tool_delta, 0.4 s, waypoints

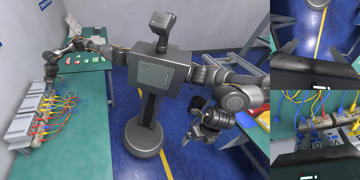R -667 743 731, -38 92 -8, 22 0 -98, 36. L 320 571 237, 0 100 0, 99 0 15, 110. Camera 883, 4 71 71, 100 -5 0

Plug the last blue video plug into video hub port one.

R498500486500500500500 L500500500
